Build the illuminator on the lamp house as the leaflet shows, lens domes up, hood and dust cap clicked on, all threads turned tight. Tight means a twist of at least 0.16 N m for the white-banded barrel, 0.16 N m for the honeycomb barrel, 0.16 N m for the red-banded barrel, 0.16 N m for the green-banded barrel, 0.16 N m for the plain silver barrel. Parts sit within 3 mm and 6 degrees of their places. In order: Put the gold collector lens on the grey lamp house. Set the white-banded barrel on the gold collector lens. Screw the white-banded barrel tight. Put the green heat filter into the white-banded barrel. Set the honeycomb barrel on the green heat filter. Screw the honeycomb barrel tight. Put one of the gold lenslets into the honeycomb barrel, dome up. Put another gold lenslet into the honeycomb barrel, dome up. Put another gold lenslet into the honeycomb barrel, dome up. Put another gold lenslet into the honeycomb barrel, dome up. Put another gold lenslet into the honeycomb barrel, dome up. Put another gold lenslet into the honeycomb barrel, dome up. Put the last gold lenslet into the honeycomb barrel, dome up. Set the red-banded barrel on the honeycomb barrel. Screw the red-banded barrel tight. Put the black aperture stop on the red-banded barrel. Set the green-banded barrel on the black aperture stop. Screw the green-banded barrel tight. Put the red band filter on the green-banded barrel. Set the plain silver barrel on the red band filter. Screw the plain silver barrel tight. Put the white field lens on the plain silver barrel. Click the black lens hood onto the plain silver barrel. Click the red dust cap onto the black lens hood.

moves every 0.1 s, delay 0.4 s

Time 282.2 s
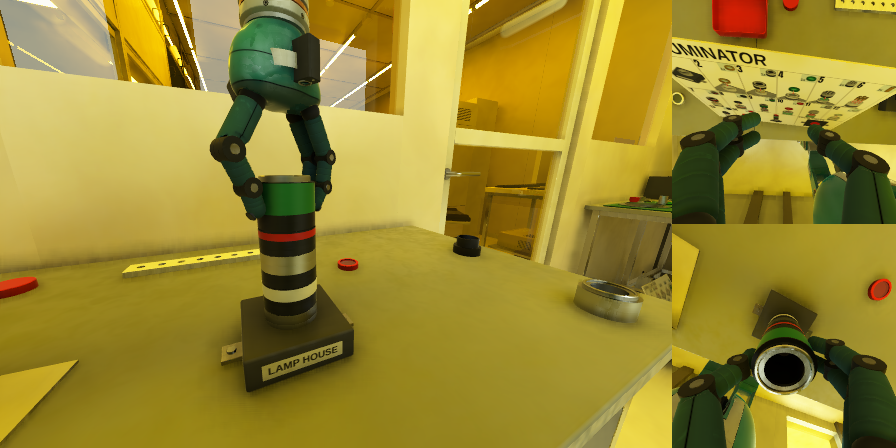C514 R483509306500600500570500572052t500464645i512533647m488534647e556437310 L395474249490597523591500541051t500535645i512467646m488466646e374444171

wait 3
R500499501t500512498i500492499m500492499
R499498502500499500500t500502500i500499500m500499500
R499499501500496500500t500499500i500501500m500501500
R500500501500491500500t500498500i500503500m500503500
R500500501500475500500t500497500i500504500m500504500
R500500500500459500500i500503500m500503500
R501500500499451500500e502507503
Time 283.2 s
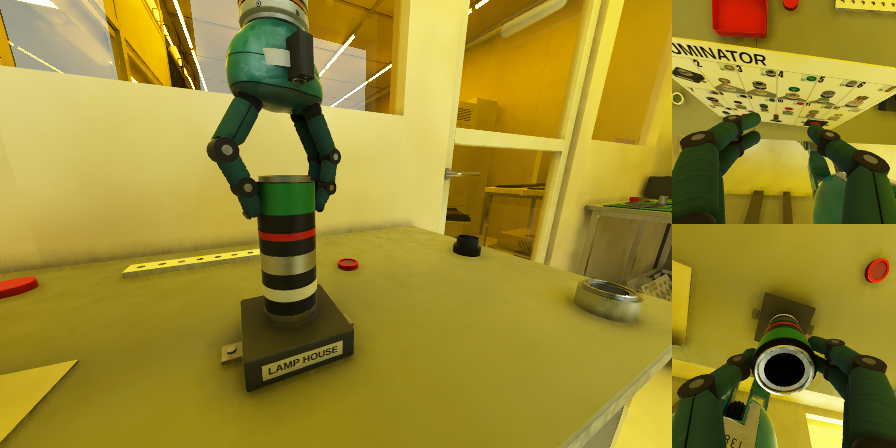C514 R483509306500600500572500570054t500463645i512534647m488535647e556437310 L395474249490597523591500541051t500535645i512467646m488466646e374444171

R501500500499450500500
R500500500500450500500
R500501500500450500500
R500501500500450500500e500508503
R500500500500450500500
